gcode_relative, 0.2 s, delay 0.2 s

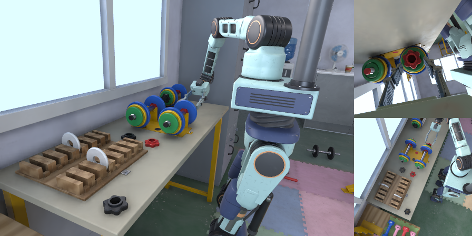R 350 -249 87, 4 91 -41, -100 4 1, 68. Base. Camera 25 828 377, 33 -89 -31, -93 -36 5

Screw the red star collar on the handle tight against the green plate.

G91 G1 X6.7 Y3.5 Z6.6 A4.6 B-3.8 C-1.0 S56.0
